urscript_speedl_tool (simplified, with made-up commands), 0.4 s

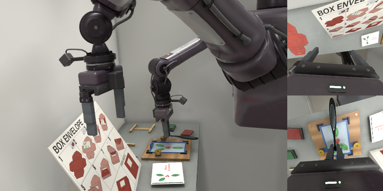R 64 441 1132, 6 100 -1, -33 1 -94, 8. L -99 200 624, 1 100 0, 43 0 90, 110. Base. Camera 511, -2 23 97, 100 8 0

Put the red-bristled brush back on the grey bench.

right: speedl(in_tool([-0.059, -0.034, -0.011, -0.10, -0.02, 1.56]), a=5)
right: rq_move(255)
left: speedl(in_tool([0.000, -0.001, 0.000, 0.00, 0.00, 0.00]), a=5)
left: rq_move(0)
set_base([0.000, 0.000, 0.000])
